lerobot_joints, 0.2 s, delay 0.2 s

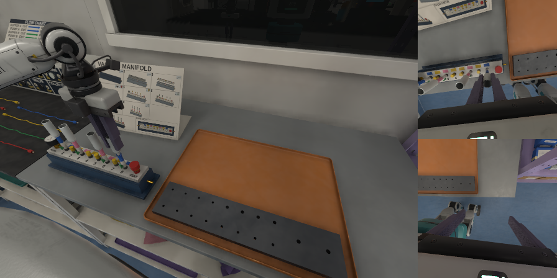R joints 4 133 27 108 -39 99 -148, 307 -316 405, 0 0 -100, 0 -100 0, 128. L joints 83 89 -71 114 -85 101 33, 348 444 184, 0 0 -100, 13 -99 0, 21. Torso joints 356. Base. Head 27 42. Camera 145 38 532, 66 34 -67, 45 -89 0
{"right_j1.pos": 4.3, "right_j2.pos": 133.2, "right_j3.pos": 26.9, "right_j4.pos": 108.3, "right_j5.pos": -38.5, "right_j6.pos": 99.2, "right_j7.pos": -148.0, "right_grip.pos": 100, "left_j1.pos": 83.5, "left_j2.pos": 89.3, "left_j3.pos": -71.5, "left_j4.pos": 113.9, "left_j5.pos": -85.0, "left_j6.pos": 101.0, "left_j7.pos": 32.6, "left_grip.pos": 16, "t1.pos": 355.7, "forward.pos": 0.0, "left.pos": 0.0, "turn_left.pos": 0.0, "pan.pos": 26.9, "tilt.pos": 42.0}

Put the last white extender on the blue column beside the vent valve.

{"right_j1.pos": 4.3, "right_j2.pos": 133.2, "right_j3.pos": 26.9, "right_j4.pos": 108.3, "right_j5.pos": -38.5, "right_j6.pos": 99.2, "right_j7.pos": -147.9, "right_grip.pos": 100, "left_j1.pos": 82.5, "left_j2.pos": 89.7, "left_j3.pos": -72.0, "left_j4.pos": 114.2, "left_j5.pos": -85.6, "left_j6.pos": 99.5, "left_j7.pos": 32.5, "left_grip.pos": 0, "t1.pos": 355.7, "forward.pos": 0.0, "left.pos": 0.0, "turn_left.pos": 0.0, "pan.pos": 27.0, "tilt.pos": 42.0}
